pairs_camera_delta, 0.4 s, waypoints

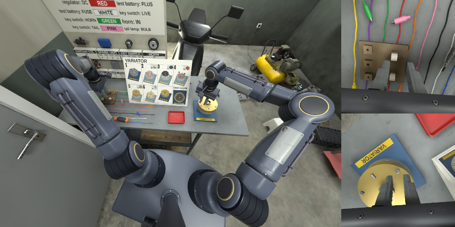R 195 -70 687, 0 52 85, -83 -47 29, 17. L -434 -134 764, 0 52 86, 2 86 -52, 28. Base. Head 17 59. Camera 676, 0 -52 -85

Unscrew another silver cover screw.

R: position x=+9 y=-12 z=+7 rotation rx=-0.2 ry=+27.6 rz=+45.4 | L: position x=+0 y=+0 z=+0 | base forward=+0 left=+0 turn_left=+0.0
